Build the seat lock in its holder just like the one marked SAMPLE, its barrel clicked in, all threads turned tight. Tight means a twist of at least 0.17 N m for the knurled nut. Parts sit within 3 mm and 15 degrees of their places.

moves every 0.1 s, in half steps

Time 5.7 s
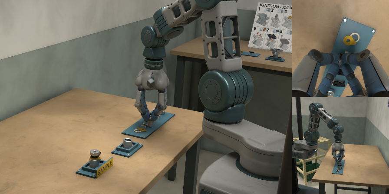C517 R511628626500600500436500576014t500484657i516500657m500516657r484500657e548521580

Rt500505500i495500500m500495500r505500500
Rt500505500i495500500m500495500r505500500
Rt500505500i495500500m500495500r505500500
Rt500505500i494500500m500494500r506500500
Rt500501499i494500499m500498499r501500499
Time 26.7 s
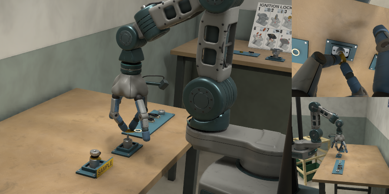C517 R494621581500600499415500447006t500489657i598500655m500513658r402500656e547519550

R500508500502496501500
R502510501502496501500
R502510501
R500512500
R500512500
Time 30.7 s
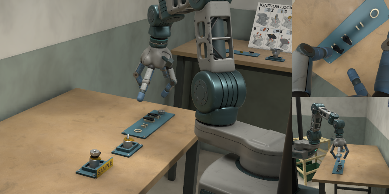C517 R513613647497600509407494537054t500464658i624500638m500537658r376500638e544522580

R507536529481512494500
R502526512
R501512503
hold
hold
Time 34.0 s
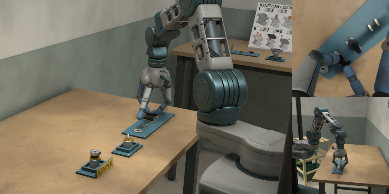C517 R514633651500600500408500539020t500485657i622500640m500523657r379500641e539529595

Ri493500506r507500505
R500500500i493500505r507500505
R500492500i493500505r507500505
R499480497500504500500i493500505r507500505
R496466488500516500500i493500505r507500505
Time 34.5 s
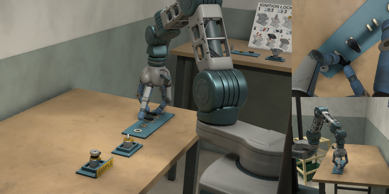C517 R514631651500600500408500540020t500485657i611500648m500523658r389500648e540529594

R493458475500530500500i493500505r507500504
R488458456500542500500i495500503r507500504
R482462438500550500500i499500501r508500504
R478468428500552500500i502500499r507500504
R478476423498552499500i500500499r506500503
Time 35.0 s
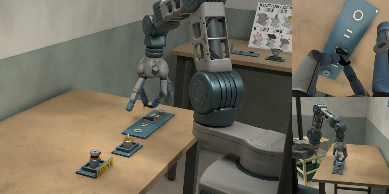C517 R510621638500600501429499571020t500485657i606500652m500523658r399500654e540524580

R479482422498550499500i502500499
R477486421500548500500
R478488419500548500500i497500501
R476490418498548499500i499500500
R476494418497548501500
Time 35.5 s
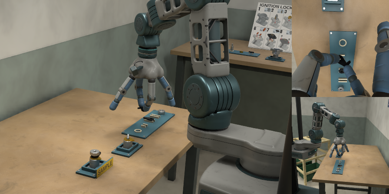C517 R504617617500600501467500594020t500485657i605500652m500523658r403500656e539520563

R476496418499548502500i496500502
R478498417500548500500
R478500419498548499500i494500503
R478504419498550499500
R478506423500550500500i496500502
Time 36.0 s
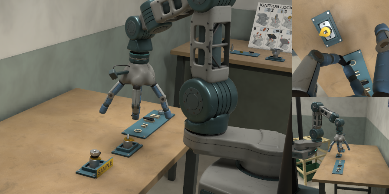C517 R498617596500600500510500599020t500485657i600500655m500523658r403500656e540519547

R481510431500546500500
R485514444498540499500
R489516463498526499500
R495514481499514502500
R499508493
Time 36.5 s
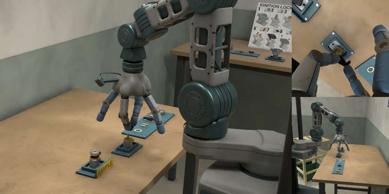C517 R495620584500600500539500592020t500485657i598500656m500523658r403500656e540519540

hold
hold
R500500500
R497504497499500497500
R496506494
R496508494501502498500
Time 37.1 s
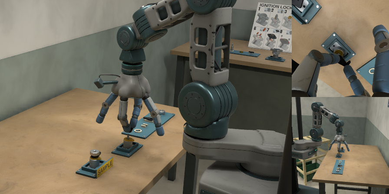C517 R494622583501600500540500592020t500485657i598500656m500523658r403500656e539519540

R499510497
R500512500
R500512500
R500512500
R500510500
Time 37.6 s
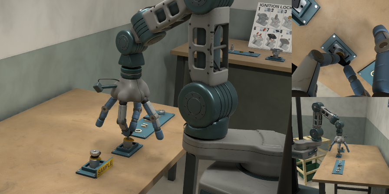C517 R494625582501600500541499591020t500485657i598500656m500523658r403500656e537519541

R500510500
R500512500
R500512500
hold
R500500500
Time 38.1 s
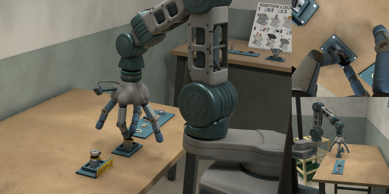C517 R494626582501600500541499591020t500485656i598500656m500524658r403500656e537519542

hold
hold
hold
hold
hold
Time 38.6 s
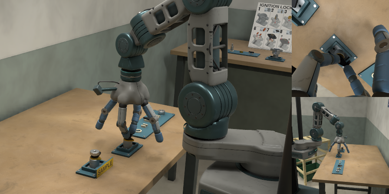C517 R494626582501600500541499591020t500485656i598500656m500524658r403500656e537519542

hold
R497502501
R497502503
hold
R497500501
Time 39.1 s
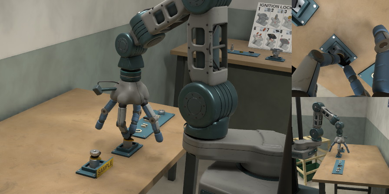C517 R494626582501600500541500591020t500485656i598500656m500524658r403500656e536520542

R498502499
R499502497
R499500497
R501500498
R503502499
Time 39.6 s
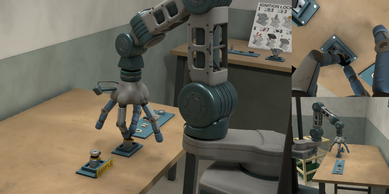C517 R494626582501600500541499591020t500485656i598500656m500524658r403500656e537519542

hold
R504502502
hold
R501502503
R500502504
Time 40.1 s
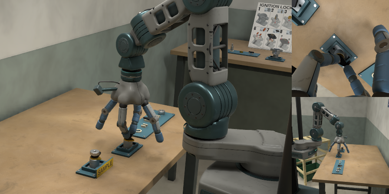C517 R494626582501600500540499591020t500485656i598500656m500524658r403500656e537519542

hold
R498502504
R497500503
hold
R497502501
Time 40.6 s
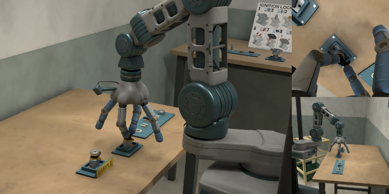C517 R494626582501600500540500591020t500485656i598500656m500524658r403500656e536520542

R500502500
R501502498
R501500498
hold
hold
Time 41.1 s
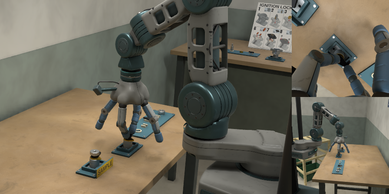C517 R494626582501600500541499591020t500485656i598500656m500524658r403500656e537520542

R500502500499498502500
R500502500499490502500
R500500500500484500500
R500502500500482500500
R499502502500484500500
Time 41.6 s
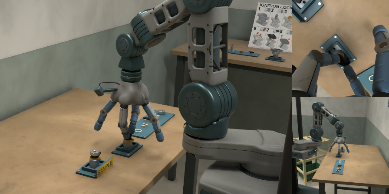C517 R494626582500600500532500595020t500485656i598500656m500524658r403500656e537519542

R497502501500490500500
hold
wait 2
R499500497
R499502497
R501502498
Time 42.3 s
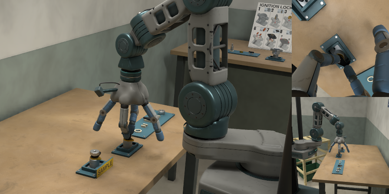C517 R494626582500600500528499596020t500486656i598500656m500524658r403500656e537519542

hold
R503502499
hold
R502502501
hold
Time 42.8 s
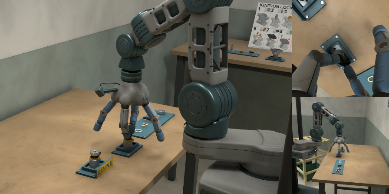C517 R494626582500600500528499596020t500486656i598500656m500524658r403500656e537519542

R501500503
R498502504
hold
hold
R497500501
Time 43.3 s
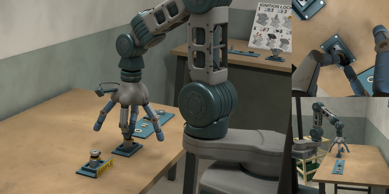C517 R494627582500600500528500596020t500486656i598500656m500524658r403500656e537519543

hold
R500502500
hold
hold
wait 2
Rt500506497i499500500m500484493
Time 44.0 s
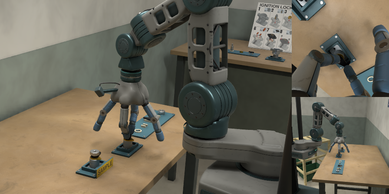C517 R494626582500600500528500596020t500486656i598500656m500524658r403500656e537519543

Rt500491503m500499500
Rt500467508i498500501m500527506r502500501
Rt500445507i497500501m500558503r503500501
Rt500431498m500564500r504500502
Rm500546495
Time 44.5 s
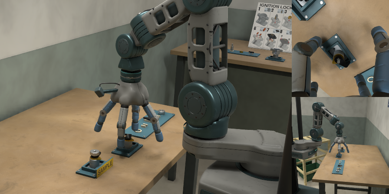C517 R494627582500600500528500596136t500422663i594500657m500577663r406500657e537519543

Rt500473493m500525494
Rm500511496
hold
R500496500t500508500i491500501m500494499r508500500
R500484500500498500500t500512500i487500501m500489500r512500500
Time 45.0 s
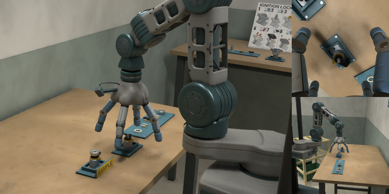C517 R494626582500600500527500596160t500411658i590500658m500590658r411500658e537519543

R501466503502492501500t500511500i488500500m500489500
R506448511505476504500t500511499i490500499m500490499r510500499
R511438524511460509500t500511499i490500499m500490499r510500499
R517440542522448514500t500511500i489500500m500490500r510500500
R521452552534444517500t500512500i488500500m500489500r511500500
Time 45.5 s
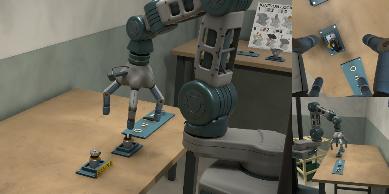C517 R496613589491599511497488599126t500429657i573500658m500573658r427500658e547519536

R525464560540446513500t500513500i488500500m500488500r512500500
R527472565543446505500t500512500i488500500m500489500r511500500
R527478570545448497500t500512500i488500500m500489500r511500500
R528484573541448489500t500512500i488500500m500488500r512500500
R529488575535448480500t500512500i488500500m500488500r512500500
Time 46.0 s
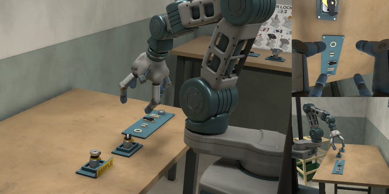C517 R503606607478590538452456576090t500448657i555500658m500557658r443500658e558523529

R530492580529450473500t500512500i488500500m500488500r512500500
R529494581524450469500t500512500i488500500m500488500r512500500
R529498581520450467500t500512500i488500500m500488500r512500500
R529502581517450466500t500505500i488500500m500487500r513500500
R529508581510450465500t500505500i493500500m500488500r512500500
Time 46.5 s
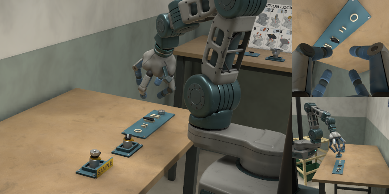C517 R511605629484587546414465537057t500464657i538500658m500539658r461500658e556521541

R528510583502450464500t500503500i494500500m500494500r506500500
R528512583493450465500t500501499i498500499m500498499r502500499
R526518578481448468500t500503500i495500499m500497499r503500499
R525522575471448471500t500501500i498500499m500498499r502500499
R526528574463448474500t500502500i497500499m500496499r504500499
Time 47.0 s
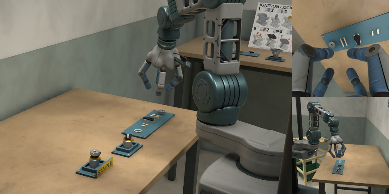C517 R518610649494596526400495495047t500467657i533500657m500533657r467500657e551519568

R522534568459450479500
R518538555463454485500t500500501i500500501m500500501r500500501
R513540542473462491500t500499500m500501501
R507536525486480496500
R502526510
